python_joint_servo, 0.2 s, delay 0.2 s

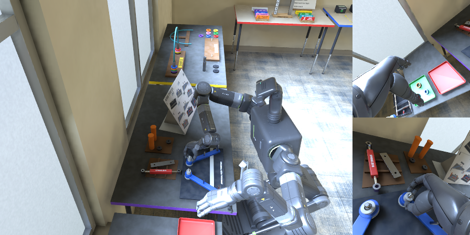R joints 112 20 -116 120 62 -93 157, 460 -89 63, 16 13 -98, 64 -77 0, 26, tips 15 25 124, 24 67 125, 6 66 125, -10 42 56, -22 42 51. L joints 111 76 -55 90 91 -100 4, 452 460 371, 0 0 -100, -98 21 0, 96, tips 15 12 123, 21 -106 124, 4 -106 125, -13 -107 122, -28 -104 102. Torso joints 184. Base. Camera 664 1043 1313, -8 -77 -63, -99 10 0
right.servo_j([1.961, 0.358, -2.031, 2.100, 1.084, -1.620, 2.733])
right.gripper.move(0.026)
right.move_thumb(0.015, 0.025, 0.124)
right.move_index(0.024, 0.067, 0.125)
right.move_middle(0.006, 0.066, 0.125)
right.move_ring(-0.010, 0.042, 0.056)
right.move_little(-0.022, 0.042, 0.051)
left.servo_j([1.937, 1.326, -0.954, 1.577, 1.591, -1.737, 0.063])
left.gripper.move(0.096)
left.move_thumb(0.015, 0.012, 0.123)
left.move_index(0.021, -0.106, 0.124)
left.move_middle(0.004, -0.106, 0.125)
left.move_ring(-0.013, -0.107, 0.122)
left.move_little(-0.028, -0.104, 0.102)
torso.move(0.184)
base.move(0.000, 0.000, 0.000)

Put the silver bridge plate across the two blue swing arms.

right.servo_j([2.032, 0.358, -1.969, 2.035, 1.214, -1.653, 2.664])
right.gripper.move(0.047)
right.move_thumb(0.015, 0.016, 0.124)
right.move_index(0.023, 0.078, 0.125)
right.move_middle(0.006, 0.077, 0.125)
right.move_ring(-0.010, 0.040, 0.062)
right.move_little(-0.022, 0.039, 0.058)
left.servo_j([1.933, 1.328, -0.956, 1.578, 1.592, -1.733, 0.063])
torso.move(0.185)
